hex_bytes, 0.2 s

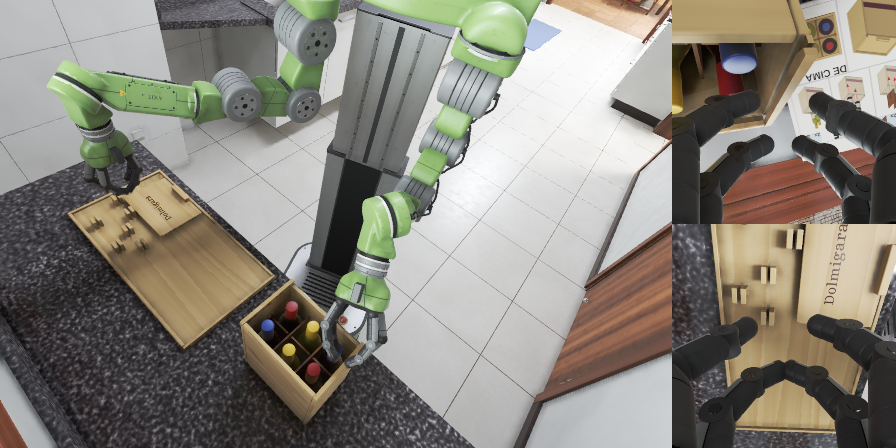R -409 669 603, 0 100 0, 59 0 80, 34, tips 18 -26 147, 18 24 147, -18 5 145, -18 -5 144. L 114 629 221, -17 68 -71, 86 -24 -44, 33, tips 18 25 147, 18 -24 147, -18 -15 147, -18 14 147. Base. Camera 874, 12 77 63, 99 -15 0

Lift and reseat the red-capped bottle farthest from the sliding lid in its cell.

800800800800800800BA3800800800800800800800800800800800800800800800800800800BCD8008008008008008008008577EC8007B37EC800800800
